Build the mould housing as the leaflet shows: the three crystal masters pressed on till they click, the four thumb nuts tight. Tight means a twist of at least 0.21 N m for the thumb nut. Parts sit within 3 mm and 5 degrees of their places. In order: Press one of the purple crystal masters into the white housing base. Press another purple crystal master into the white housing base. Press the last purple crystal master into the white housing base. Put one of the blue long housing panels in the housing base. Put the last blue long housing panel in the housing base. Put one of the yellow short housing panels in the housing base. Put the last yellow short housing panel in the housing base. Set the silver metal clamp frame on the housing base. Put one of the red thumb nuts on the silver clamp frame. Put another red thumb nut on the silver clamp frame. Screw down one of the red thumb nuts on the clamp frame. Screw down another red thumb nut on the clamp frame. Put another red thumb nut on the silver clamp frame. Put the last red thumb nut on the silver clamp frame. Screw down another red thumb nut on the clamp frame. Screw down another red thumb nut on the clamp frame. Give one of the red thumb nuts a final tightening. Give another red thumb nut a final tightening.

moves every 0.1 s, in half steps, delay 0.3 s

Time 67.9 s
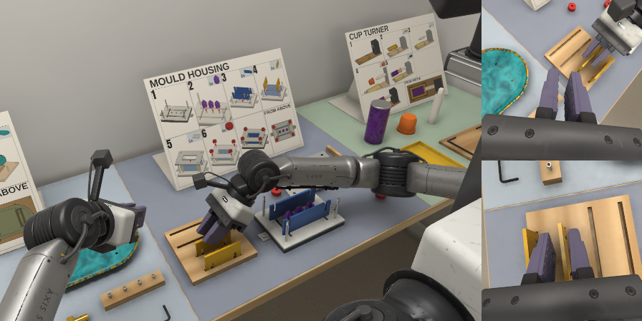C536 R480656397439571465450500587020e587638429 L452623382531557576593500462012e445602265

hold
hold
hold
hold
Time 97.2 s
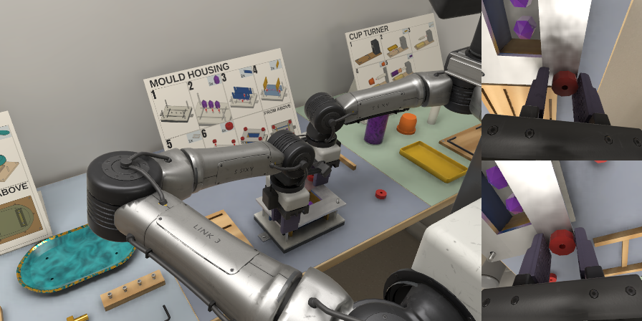C536 R546652443499600500462500592031e627595452 L520652403500600500538500408031e456589354

R460500481 L538500521
R492500486 L508500514
R529500501 L469500500
R550500518 L448500482
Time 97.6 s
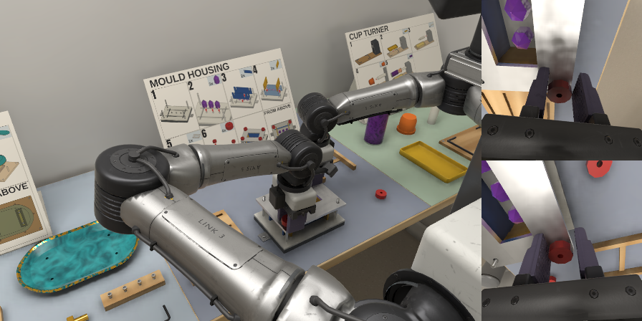C536 R540652441500600500462500592031e620595451 L527652405500600500538500408031e461588360

R537500522 L460500479
R506500517 L490500486
R469500500 L530500503
R448498484 L550500518
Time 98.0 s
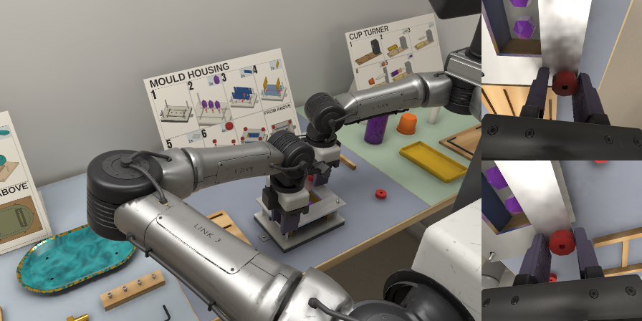C536 R547652443500600500462500593031e627595452 L520652403500600500538500408031e457589354

R460498481 L538500521
R490498486 L508500516
R529498501 L471500499
R550500518 L448500482
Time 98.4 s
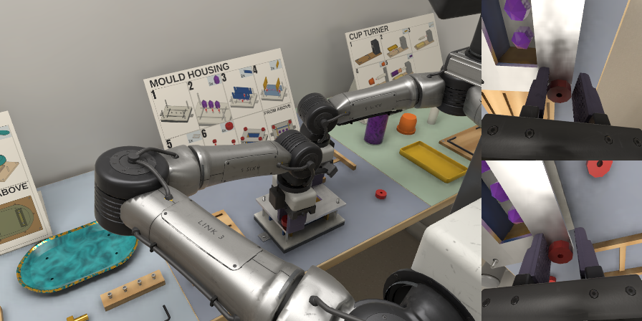C536 R540652441500600500462500592031e620596451 L527652405500600500538500408031e461589360

R537500522 L460500479
R506500517 L490498486
R469500502e468494496 L528498503e516490521
R448500484 L552500518
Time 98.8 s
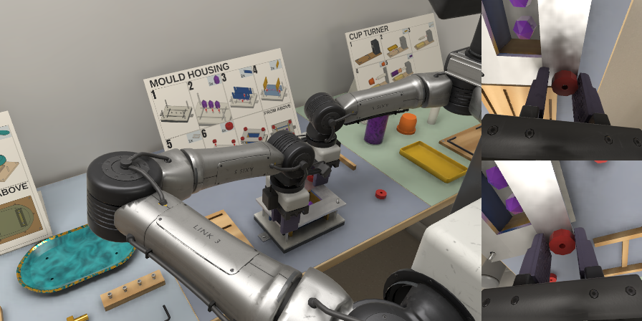C536 R546652444500600500462500592031e627596452 L520652402500600500538500408031e456589354

R460498481 L540500521
R492498486 L508500516
R529500501 L469498500
R550500518 L448500482
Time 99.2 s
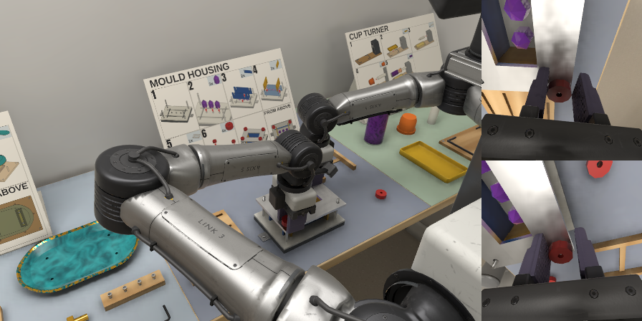C536 R540652441500600500462500592031e620595451 L527652405500600500538500408031e461588360

R537500522 L460500479
R506500517 L490498486
R469500502 L528498503
R448500484 L550500518
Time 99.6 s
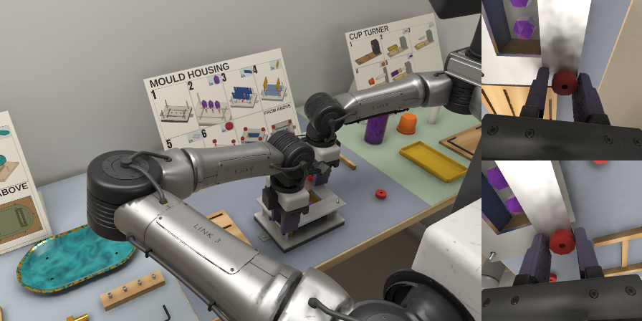C536 R546652443499600500462500592031e627595452 L520652403500600500538500408031e457589354

R460500479 L540500521
R488498485 L510500516
R527500501 L471500499
R550500518 L448500482
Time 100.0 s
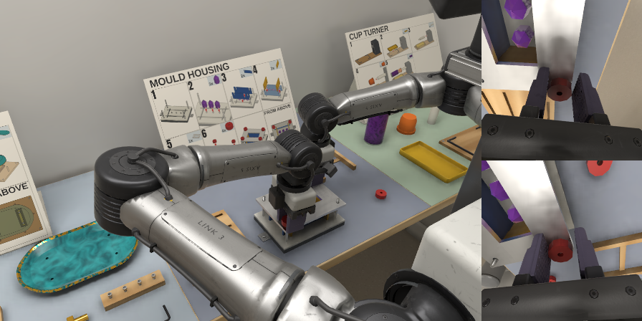C536 R540652441500600500462500592031e620595451 L527652405500600500538500408031e461589360

R538502521 L458500480
R506500517 L488500485e493492487
R469500502 L527500501
R448498484 L552500518
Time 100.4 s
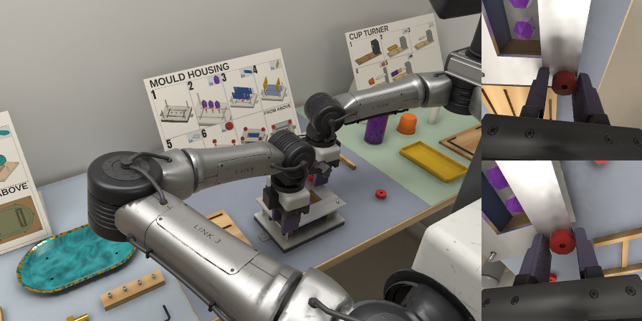C536 R546652443500600500462500592031e627595452 L520652403501600500538500408031e457589354

R456498489 L543500514
R477498498 L522500505
hold
hold
